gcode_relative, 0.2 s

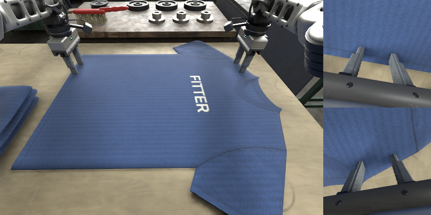R 630 -301 819, -1 0 -100, 100 0 -1, 51. L 621 322 818, 0 0 -100, -100 0 0, 50. Base. Head 0 49. Camera 118 0 1151, 66 0 -75, 0 -100 0

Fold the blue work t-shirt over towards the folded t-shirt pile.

T1 G91 G1 X-0.1 Y0.1 Z-5.6
T2 G91 G1 X0.1 Y0.5 Z-5.4
